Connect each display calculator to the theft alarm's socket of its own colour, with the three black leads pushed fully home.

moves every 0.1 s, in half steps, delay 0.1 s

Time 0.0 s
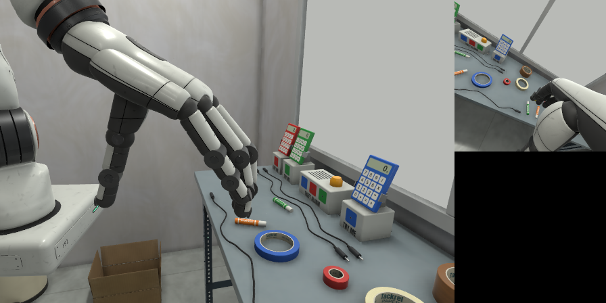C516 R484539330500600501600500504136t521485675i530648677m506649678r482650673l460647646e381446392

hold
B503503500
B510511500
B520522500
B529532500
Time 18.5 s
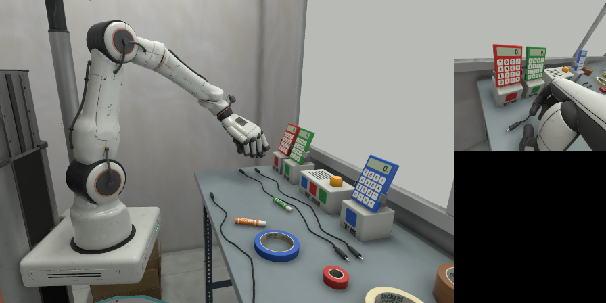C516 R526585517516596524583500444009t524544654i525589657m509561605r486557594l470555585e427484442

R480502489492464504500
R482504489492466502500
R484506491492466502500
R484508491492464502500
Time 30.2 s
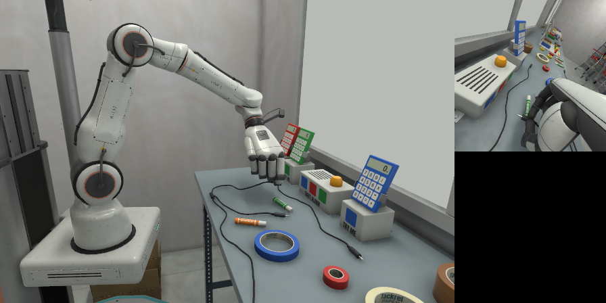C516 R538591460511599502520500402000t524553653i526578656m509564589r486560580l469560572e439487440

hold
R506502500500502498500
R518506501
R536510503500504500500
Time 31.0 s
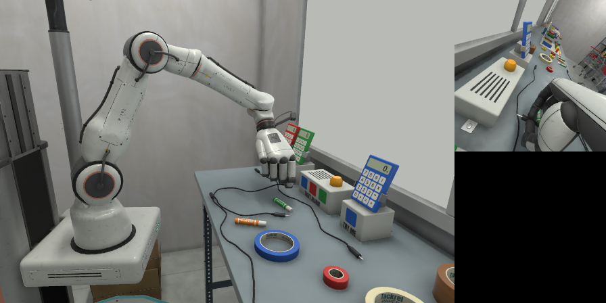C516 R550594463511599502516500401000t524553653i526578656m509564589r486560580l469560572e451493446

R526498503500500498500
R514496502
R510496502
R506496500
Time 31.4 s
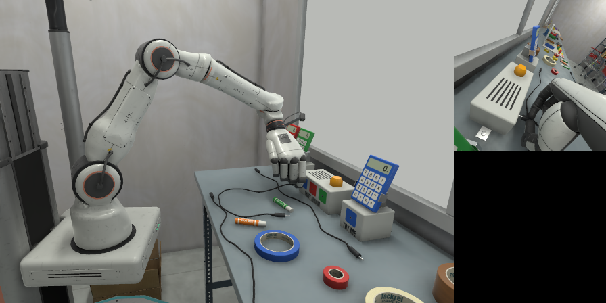C516 R556594464511599501516500401000t524554653i526578656m509564589r486560580l469560572e454495447

hold
hold
R504498502500502500500
R508498502500506500500
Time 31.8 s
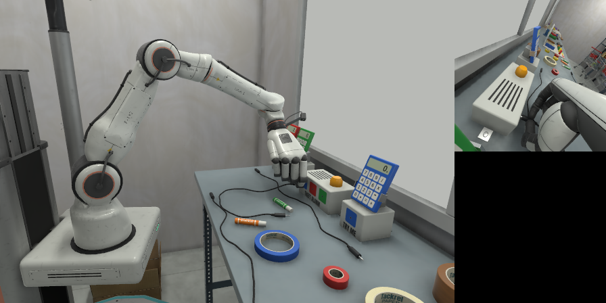C516 R557594464512599502516500401000t524554653i526578656m509564589r486560580l469560572e454495447

R510498502500508500500
R510496502500508500500
R514496504500508498500
R516496503500506498500t507523487r499501499
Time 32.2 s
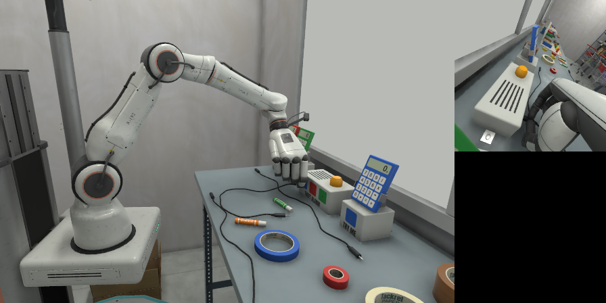C516 R558594464511599501511500401000t523554653i526578656m509564589r486560580l469560572e457497449

R516496503500506500500
R512496502
R512496502500502500500t505523487r500501500
hold
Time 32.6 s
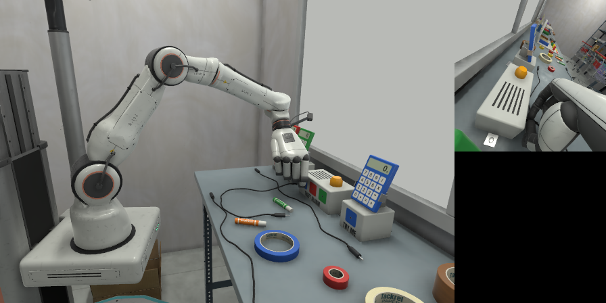C516 R559594465511599500506500400000t523554653i526578656m509564589r485561579l469560572e459499450

hold
hold
R504496498500492500500
R500498496500486500500
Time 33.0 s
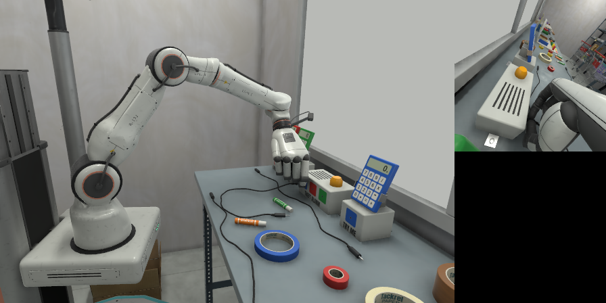C516 R560594465512599500506500400000t521554653i526578656m509564589r486561579l469560572e459498449

R496498496500486500500
R494498496500490500500
R496498496500494500500
hold
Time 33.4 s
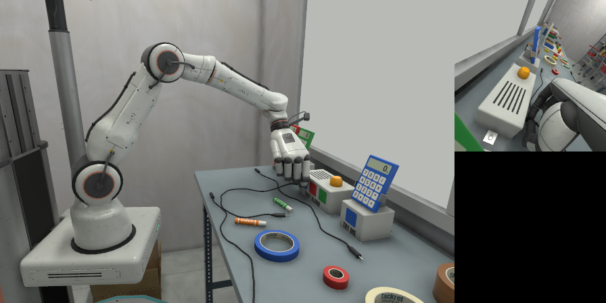C516 R559594465512599501514500401000t523554653i526578656m509564589r486561579l469560572e457496448

hold
R498498498t503518491i503483490
R500498498t501506497i501494497
Rt500499500i499500500
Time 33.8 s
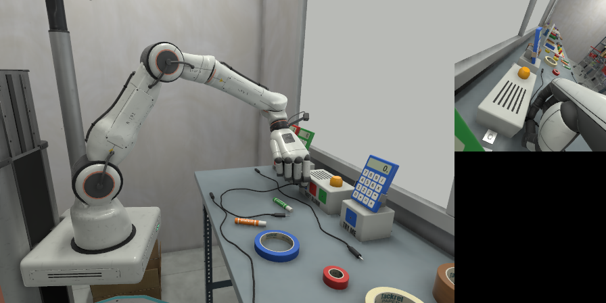C516 R559594465512599501515500401000t524554653i528578656m509564589r486561579l469560572e456496448

Rt500499500i499501500
Rt500498500i499502500
R498498498t500498500i500502500
R494488498t501495500i499507500m500499502r500499502l500499502
R488476494t501494500i499507500m500499508l501496504
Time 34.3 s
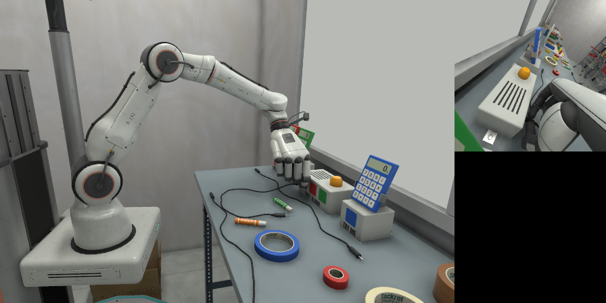C516 R559594464512599501515500401000t523550654i526580656m509564589r486561579l469560572e456496448

R476458487500502500500t501496501i499505500m500499508r500497508l501498506
R463452477500504500500t500500501m500500509r500498505l501498508
R447468458500508500500m500500503r500496506
R434490438500514502500t500501500m500500503r500497505l501499506
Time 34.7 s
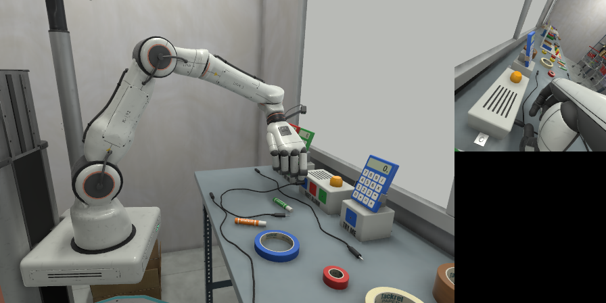C516 R555587462512599501514500401008t524545654i525587656m509562598r486558586l469557578e451492445

R430504428500516502500m499500503
R432508428500516502500r500500503
R432510430500516502500m500500503r500501502
R432512430498516502500m500500503r500501502
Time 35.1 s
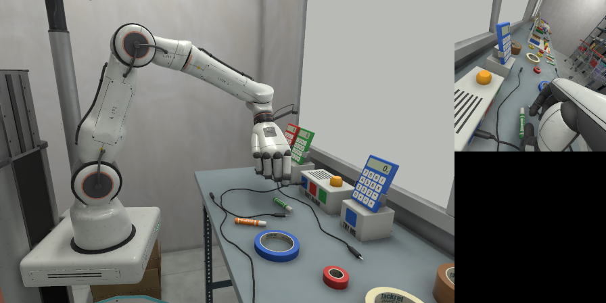C516 R540586448512599501503501400006t524547655i525587656m509562602r486555591l469556584e439486437

R436510434498516502500m500500503r500501502
R446508444498514504500
R463506459498510504500r500501501
R475504475498506502500
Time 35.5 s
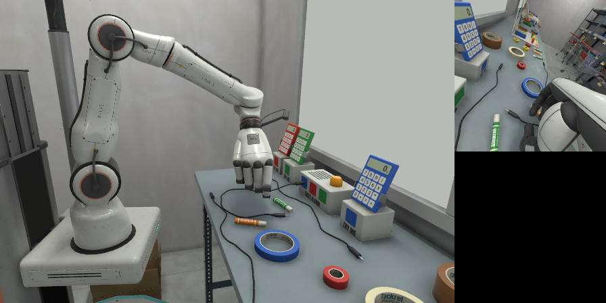C516 R527589434512599500493501400006t524547654i525587656m509562605r486557593l470556584e430483431

R488502488
hold
R500498498
hold
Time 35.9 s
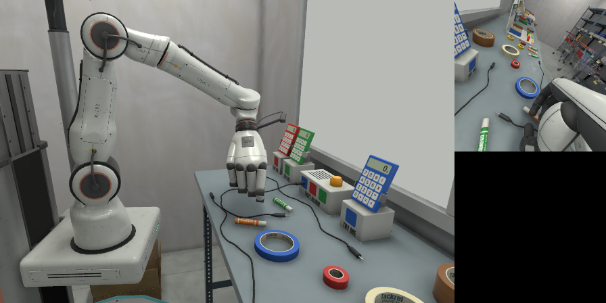C516 R523589431511599499490500400006t524547654i525587656m509562605r486557594l470556584e428483430

R500500498
R508504498
R518510495500496500500
R532520493500492500500
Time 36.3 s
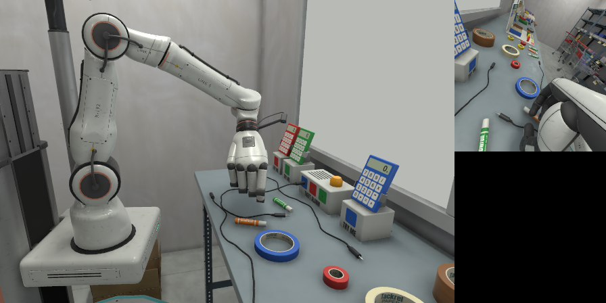C516 R525590431511599499490500400006t524547654i525587656m509562605r486557594l470556584e429483431

R542530491500490500500
R544540491500490500500
R538546493500490498500
R522542495
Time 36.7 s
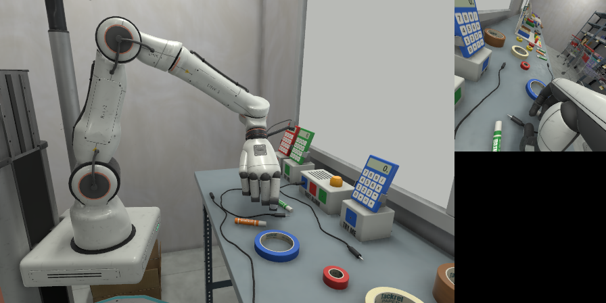C516 R533596429510600499497500400006t524547654i525587656m509562605r486557594l470556584e436485432

R506530498
R498520498
R498510500
hold
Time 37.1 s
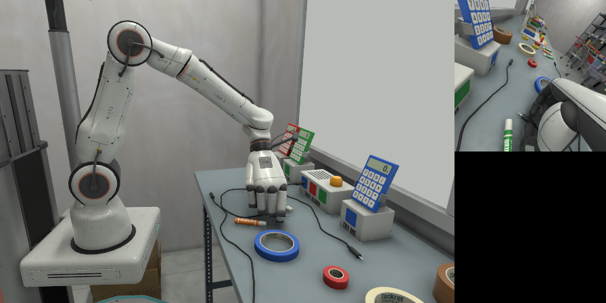C516 R536604429510599499499499400006t524547654i525587656m509562605r486557594l470556584e441486434

hold
R498504498t500502501i500498501
R498506498t500504501i500496501
hold
Rt500503500i500496500
